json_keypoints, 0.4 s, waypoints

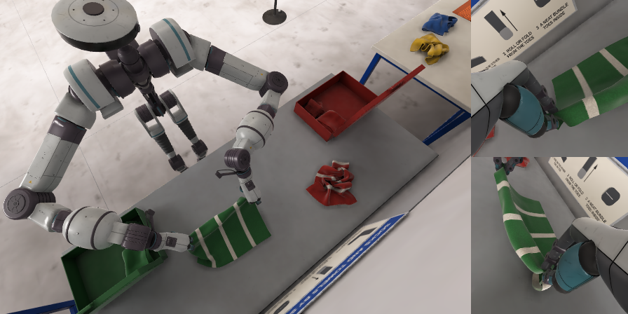R 703 -249 942, 0 0 -100, 74 68 0, 0, tips 21 49 152, 31 68 154, 6 65 153. L 716 105 935, 0 1 -100, -100 4 0, 0, tips 22 -43 154, 30 -64 155, 6 -64 154. Base. Camera 942 -53 1988, -38 20 -90, 58 81 -7
{"right": {"points": [703.2, -248.5, 1062.1, 695.6, -255.3, 942.1, 710.3, -241.8, 942.1], "thumb": [21.1, 49.0, 152.2], "index": [30.7, 67.7, 154.3], "middle": [6.4, 64.8, 153.5]}, "left": {"points": [716.0, 103.5, 1055.2, 706.0, 105.0, 935.2, 726.1, 104.1, 935.2], "thumb": [21.8, -43.1, 153.8], "index": [30.4, -63.8, 155.2], "middle": [6.3, -63.5, 154.2]}, "base": [0.0, 0.0, 0.000]}

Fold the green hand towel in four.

{"right": {"points": [720.5, -234.5, 1081.6, 713.3, -241.6, 961.6, 728.1, -228.2, 961.6], "thumb": [25.5, 77.8, 139.4], "index": [29.0, 48.9, 146.0], "middle": [6.5, 56.8, 149.5]}, "left": {"points": [726.9, 119.2, 1078.7, 716.7, 121.7, 958.7, 736.7, 120.3, 958.7], "thumb": [25.4, -77.0, 140.0], "index": [28.5, -41.1, 144.9], "middle": [6.6, -54.3, 149.1]}, "base": [0.0, 0.1, 0.000]}
